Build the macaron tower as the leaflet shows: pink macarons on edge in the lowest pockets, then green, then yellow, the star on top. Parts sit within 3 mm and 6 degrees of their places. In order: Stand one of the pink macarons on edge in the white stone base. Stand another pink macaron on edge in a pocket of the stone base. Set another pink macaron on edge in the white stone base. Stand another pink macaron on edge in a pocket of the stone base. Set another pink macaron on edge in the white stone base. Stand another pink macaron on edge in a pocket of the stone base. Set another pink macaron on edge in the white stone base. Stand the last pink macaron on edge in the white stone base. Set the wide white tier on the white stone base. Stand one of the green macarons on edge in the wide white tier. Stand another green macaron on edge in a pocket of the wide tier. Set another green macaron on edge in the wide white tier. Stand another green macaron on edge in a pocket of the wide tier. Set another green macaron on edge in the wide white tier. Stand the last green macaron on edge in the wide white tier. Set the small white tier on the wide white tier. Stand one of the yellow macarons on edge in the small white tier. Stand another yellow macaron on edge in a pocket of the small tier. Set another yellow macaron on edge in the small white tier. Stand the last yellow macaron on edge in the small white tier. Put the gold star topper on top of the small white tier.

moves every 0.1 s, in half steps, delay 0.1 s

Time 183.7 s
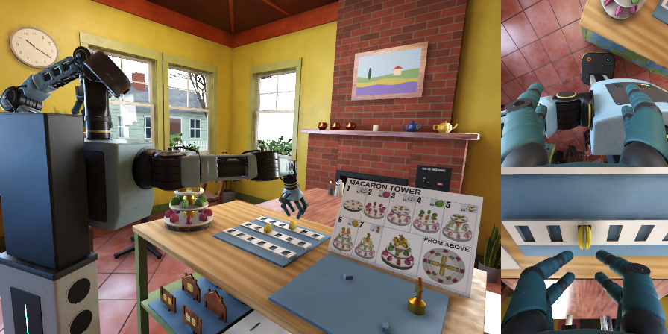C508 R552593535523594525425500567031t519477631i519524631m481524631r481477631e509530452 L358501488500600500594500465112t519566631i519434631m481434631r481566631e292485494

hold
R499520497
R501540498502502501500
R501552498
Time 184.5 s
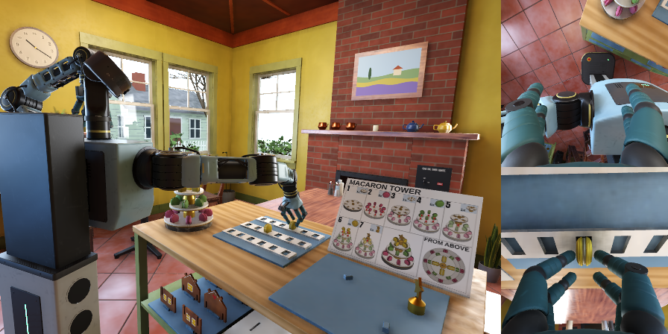C508 R552603535523594526426500567022t519481631i519520631m481519631r481481631e509534453 L358501488500600500594500465112t519566631i519434631m481434631r481566631e292485494

Rt500503499i500496499m500496499r500504499
Rt500505498i500491497m500492497r500508497
R499496497t500505498
R499474497t500506498i500491497m500494498r500506498
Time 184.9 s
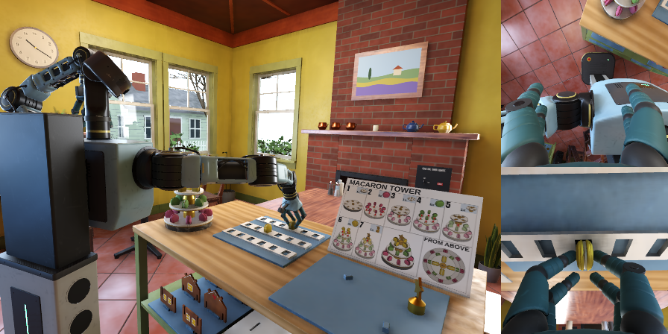C508 R552604535523594526426500567018t519483631i519518631m481513629r481488629e509534453 L358501488500600500594500465112t519566631i519434631m481434631r481566631e292485494

R494448499
R464424505500492500500
R428410511500484500500
R387414520500470500500
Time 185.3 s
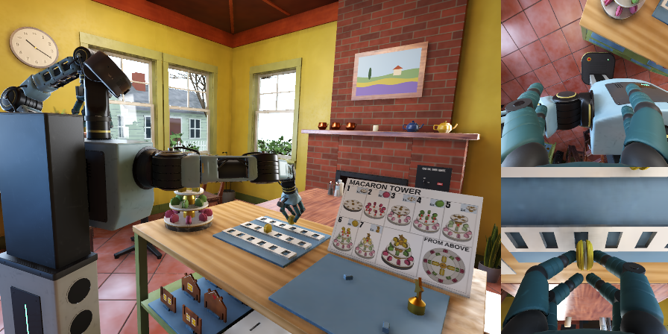C508 R548594536522594527423500564018t519483630i519518631m481510628r481491628e510530450 L358501488500600500594500465112t519566631i519434631m481434631r481566631e292485494

R361422525500458500500
R341430529499448502500
R335432528499442502500e496470503
R332434529499434502500
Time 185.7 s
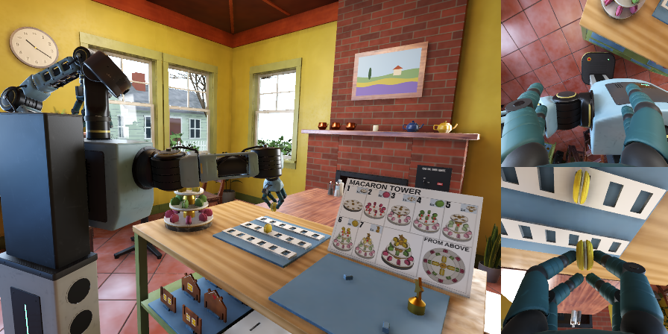C508 R523581541515594532409500542018t519483630i519518631m481510628r481491628e511525447 L358501488500600500594500465112t519566631i519434631m481434631r481566631e292485494

R330434528499430502500
R330434528499426502500
R329434525499424502500
R329434525499422502500
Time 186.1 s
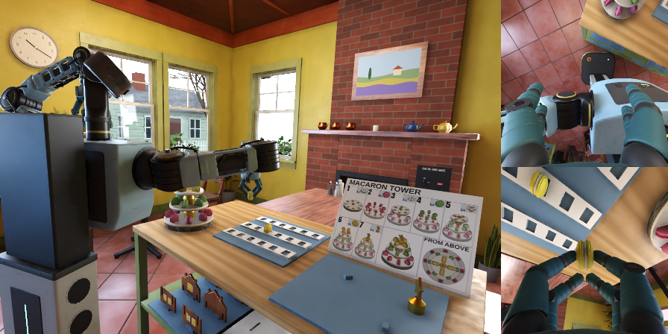C508 R495571546501594535400501502018t519483630i519518631m481510628r481491628e509521452 L358501488500600500594500465112t519566631i519434631m481434631r481566631e292485494

R330434524499420502500e466472561
R330434524499422502500
R330436524499424502500
R328440523501426503500
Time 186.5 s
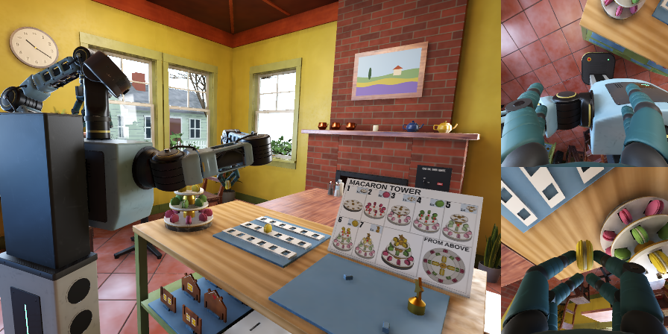C508 R467560550486594531409500459018t519483630i519518631m481510628r481491628e502516462 L358501488500600500594500465112t519566631i519434631m481434631r481566631e292485494

R328450523501430503500
R327466522501436503500
R327484522502442501500
R338508521502452501500
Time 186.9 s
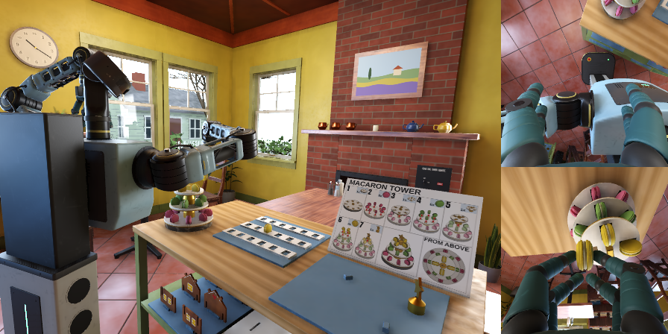C508 R438553554475594523431500428018t519483630i519518631m481510628r481491628e489514476 L357501488500600500594500465112t519566631i519434631m481434631r481566631e292485494

R361528516502462501500
R403540510502476501500
R446544505
R478534500501496503500
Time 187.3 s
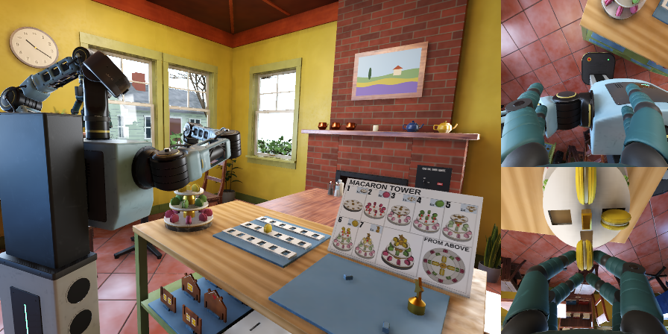C508 R418559557472594519445500417018t519483630i519518631m481510628r481491628e478516485 L357502488500600500594500465112t519566631i519434631m481434631r481566631e292485494

R495518497
hold
hold
hold
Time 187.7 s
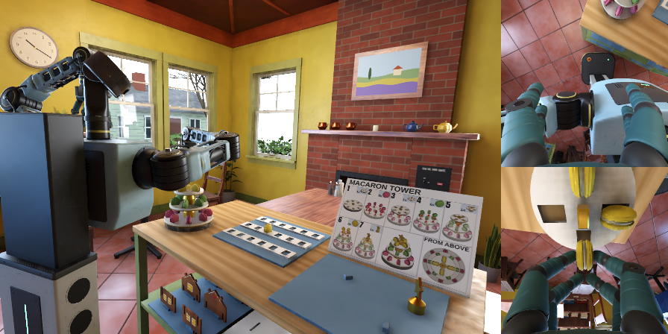C508 R418561557471594519445500416018t519483630i519518631m481510628r481491628e478518485 L357502488500600500594500465112t519566631i519434631m481434631r481566631e292485494

hold
hold
R504500495
hold
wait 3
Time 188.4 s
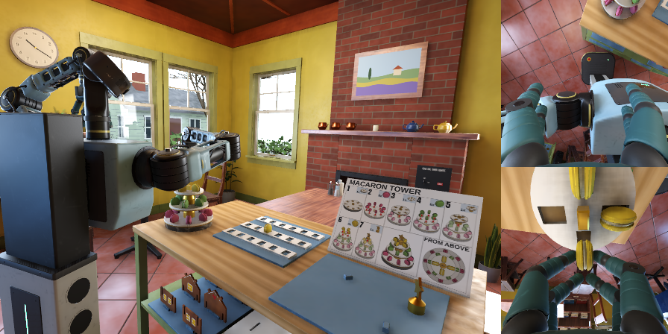C508 R418561557471594519445500416018t519483630i519518631m481510628r481491628e479518485 L357501488500600500594500465112t519566631i519434631m481434631r481566631e292485494

R503512499497500501500
R503526499495498502500
R503532499
R501526498496500503500
R501518498
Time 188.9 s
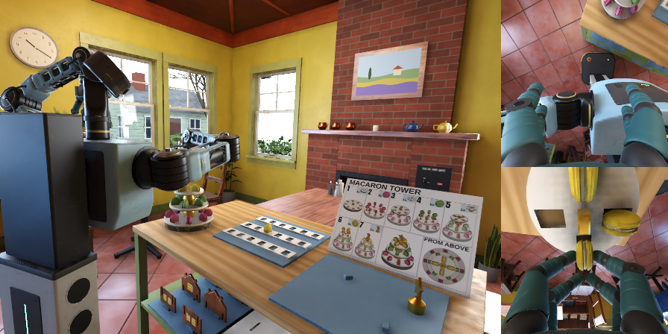C508 R418565557470594516446497416018t519483630i519518631m481510628r481491628e479520485 L357502488500600500594500465112t519566631i519434631m481434631r481566631e292485494

Rt500504499i500494498
R501504498502500501500t500501500i500498500
R501498498t500499500i500501500m500501500r500499500
R499496497t500497500i500503500m500503500r500497500
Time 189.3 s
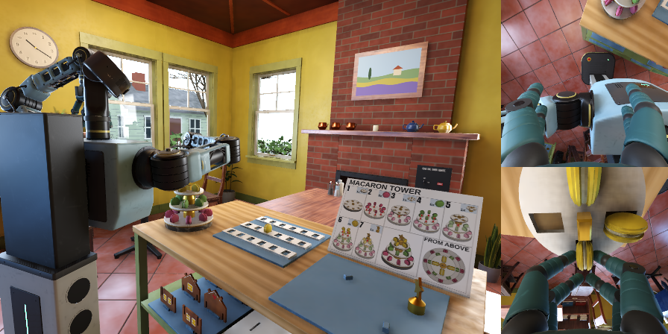C508 R418567557469594516445496416019t519483631i519518631m481510628r481491628e479521485 L357501488500600500594500465112t519566631i519434631m481434631r481566631e292485494

R499490497t500495500i500505500m500506501r500494501
R499472497t500494500i500506500m500510502r500490502
R504450495t500496500i500503500m500510502r500490502
R525438490499504497500m500508502r500491502
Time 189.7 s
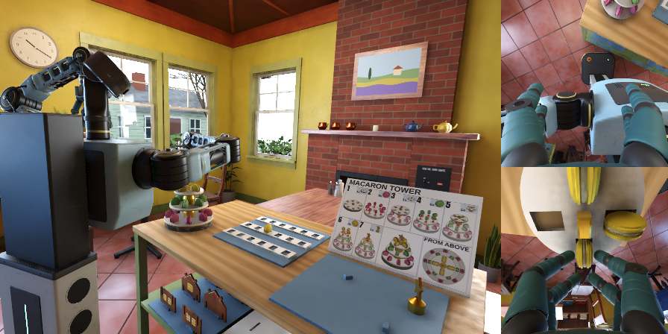C508 R418565557469594517446497416030t519477631i519523631m481516629r481484629e479519485 L357502488500600500594500465112t519566631i519434631m481434631r481566631e292485494

R554440480499512497500m500505501
R596458469495528496500m500503501e556470454
R629478459495544493500
R653496452491558491500r500499500
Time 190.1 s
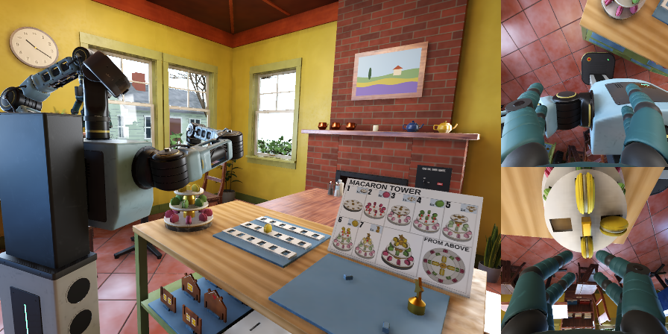C508 R428556554472594519438497422031t519476631i519524631m481522631r481478631e487514479 L357502488500600500594500465112t519566631i519434631m481434631r481566631e292485494

R661506450489568490500m500501500r500499500
R657520452487574489500
R652534454485576490500
R644550457484578492500
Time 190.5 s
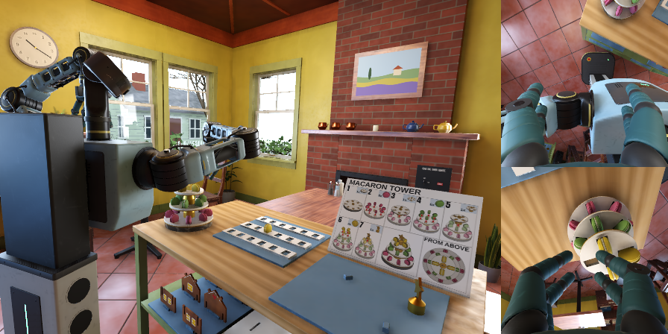C508 R455557547485596522412497452031t519476631i519524631m481523631r481477631e499514466 L358501488500600500594500465112t519566631i519434631m481434631r481566631e292485494

R638560459483578494500
R633570461483580494500
R631574460482580496500
R635576457481580497500e522522469
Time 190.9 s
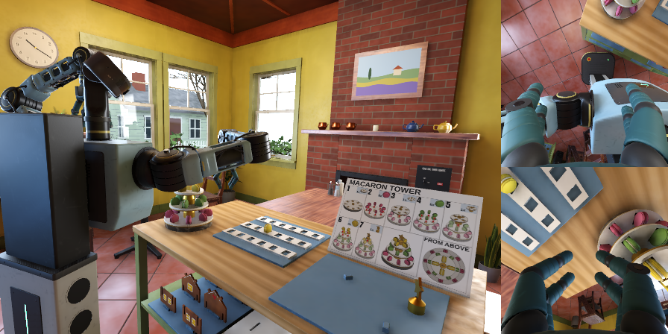C508 R478568540497599516400497495031t519476631i519524631m481523631r481477631e505517458 L358501488500600500594500465112t519566631i519434631m481434631r481566631e292485494

R637578453482578500500e520520468
R642580452484576501500
R643582450486572502500
R635578453487562503500
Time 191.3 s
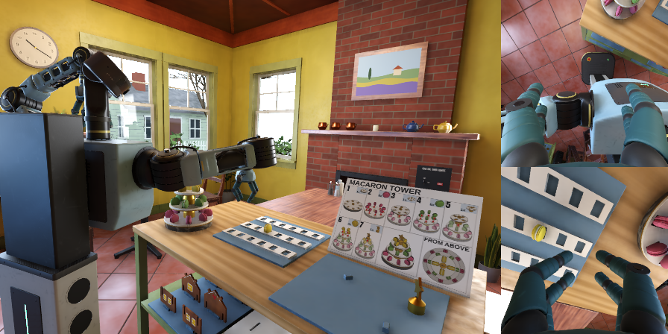C508 R502581533501600506408498540031t519476631i519524631m481523631r481477631e509522452 L358501488500600500594500465112t519566631i519434631m481434631r481566631e292485494

R620572454490550502500
R594556464493536501500
R566540475496524500500
R536520486
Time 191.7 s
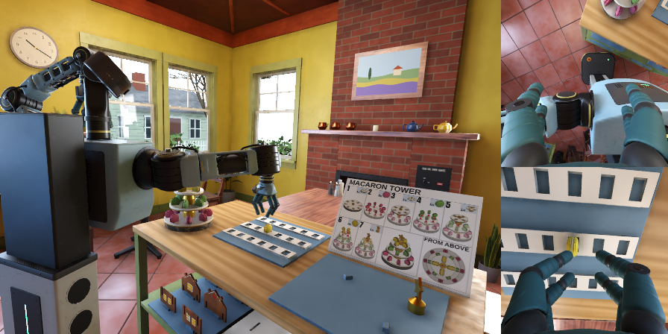C508 R521593526500600500423500564031t519476631i519524631m481523631r481477631e510526450 L358501488500600500594500465112t519566631i519434631m481434631r481566631e292485494

R514508494
hold
hold
hold
